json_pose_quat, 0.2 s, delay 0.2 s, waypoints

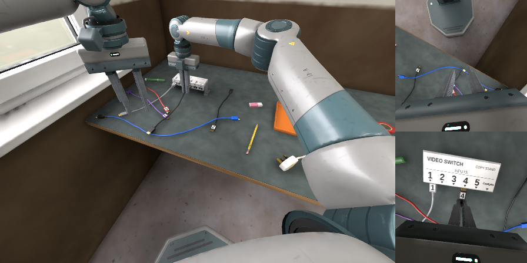R 765 -143 848, 0 0 -100, -61 -79 0, 7. L 499 52 987, 0 0 -100, 0 100 0, 38. Camera 132 -22 1252, 64 -19 -75, -28 -96 0
{"right": {"position": [0.765, -0.143, 0.848], "rotation": [0.001, 0.947, -0.322, 0.000], "gripper": 0.007}, "left": {"position": [0.499, 0.052, 0.987], "rotation": [0.002, 0.001, -1.000, 0.000], "gripper": 0.038}}

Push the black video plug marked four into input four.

{"right": {"position": [0.771, -0.147, 0.848], "rotation": [0.003, 0.947, -0.323, -0.002], "gripper": 0.000}, "left": {"position": [0.500, 0.052, 0.986], "rotation": [0.001, 0.000, -1.000, 0.000]}}
